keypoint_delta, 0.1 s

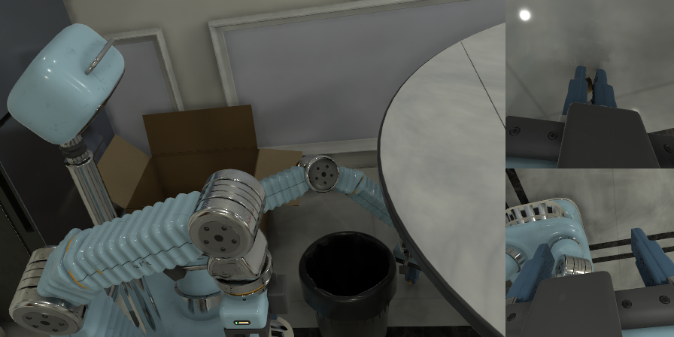R -87 565 414, 0 100 0, -12 0 -99, 94. L 273 1250 1100, 3 100 4, 80 0 -60, 11. Camera 1283, -10 57 82, 98 17 0

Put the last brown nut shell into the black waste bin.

R500500500500500500500500500 L500499500497500503504500497
